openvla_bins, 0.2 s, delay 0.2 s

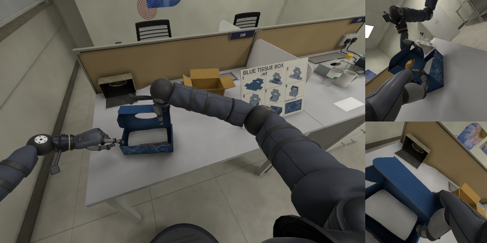R -98 -18 646, 1 73 69, -23 -67 71, 58, tips 17 14 124, 20 90 124, 4 84 125, -13 84 121, -28 84 109. L -320 111 647, 32 39 86, -85 53 7, 0, tips 33 -78 94, 29 -108 122, 5 -40 64, -10 -38 59, -22 -37 54. Base. Head -12 48. Camera 609, 0 -67 -74

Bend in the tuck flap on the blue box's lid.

128 129 128 128 127 129 115 128 128 128 128 128 128 128 128 128 128 127 128 128 128 128 128 128 128 128 128 128 0 128 128 128 128 126 127 128 128 128 128 128 128 128 128 128 128 128 128 128 128
